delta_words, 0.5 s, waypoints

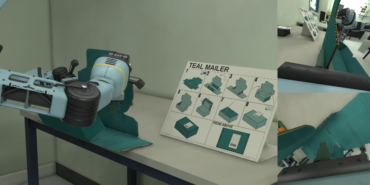R -94 346 1530, -11 85 51, 16 52 -84, 0. L -209 321 1768, 65 16 -74, -75 4 -66, 3. Base. Camera 1235, 0 18 98, 100 1 0

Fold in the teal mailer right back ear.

R right 102 down 54 near 22 tipaway 17 ccw 4 tipleft 3 open 1 L right 1 down 15 near 1 tipnear 1 tipleft 1 close 3 B500500500
